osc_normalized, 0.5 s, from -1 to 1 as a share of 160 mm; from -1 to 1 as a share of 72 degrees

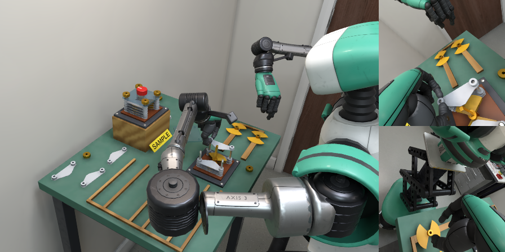R 331 -263 102, 1 1 -100, -69 72 0, 14, tips 15 27 124, 15 67 125, 6 44 74, -10 40 66, -22 40 59. L 435 -52 66, -3 -4 -100, -3 100 -4, 3, tips 18 -33 106, 18 -58 108, 7 -44 67, -10 -41 60, -22 -41 54. Base. Camera 127 748 709, 36 -74 -57, -87 -48 8

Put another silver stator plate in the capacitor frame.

[0.000, 0.000, 0.000, 0.000, 0.000, 0.000, 0.71, 0.000, 0.000, 0.000, 0.000, 0.000, 0.000, 0.000, 0.000, 0.000, 0.000, 0.000, 0.000, 0.000, 0.000, 0.000, 0.000, -0.002, -0.066, 0.000, 0.000, 0.000, 1.00, 0.000, 0.000, 0.000, 0.000, 0.000, 0.000, 0.000, 0.000, 0.000, 0.000, 0.000, 0.000, 0.000, 0.000, 0.000, 0.000, 0.000, 0.000]
